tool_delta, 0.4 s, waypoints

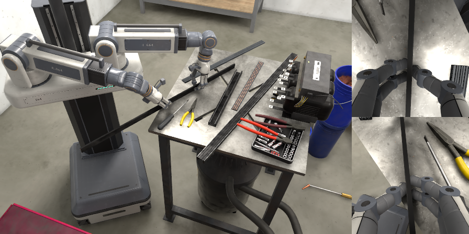R -62 983 1015, 49 81 34, 58 -1 -82, 0, tips 0 -11 145, 12 6 146, -12 6 146. L 80 989 1133, -21 96 -17, -62 0 79, 0, tips 0 7 145, 12 -10 146, -12 -9 147. Camera 1010, -1 73 69, 100 2 0

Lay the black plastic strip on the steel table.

R500500500500500500507t500496500i500504501m500504500 L500500500t500477486i500518491m500521490
